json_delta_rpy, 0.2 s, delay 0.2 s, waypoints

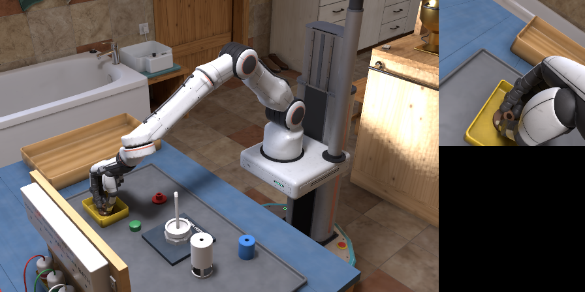R 763 -109 40, 14 1 -99, 10 -99 0, 11, tips 22 48 177, 34 80 179, 8 82 178, -14 61 80, -31 60 72. Base. Camera 1261 1040 972, -55 -66 -51, -76 65 0

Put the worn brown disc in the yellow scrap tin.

{"arm": {"position": {"x": 0.1, "y": -0.2, "z": 1.0}, "rotation": {"roll": 0.0, "pitch": 0.1, "yaw": -0.5}, "grip": 0.09, "thumb": {"thumb_x": 0.0, "thumb_y": -1.0, "thumb_z": 0.0}, "index": {"index_x": 0.1, "index_y": 1.3, "index_z": 0.1}, "middle": {"middle_x": 0.0, "middle_y": 1.2, "middle_z": 0.2}, "ring": {"ring_x": -0.3, "ring_y": 0.5, "ring_z": -0.3}, "little": {"little_x": 1.0, "little_y": -1.0, "little_z": 0.6}}, "base": {"forward": -0.2, "left": -0.1, "turn_left": 0.0}}
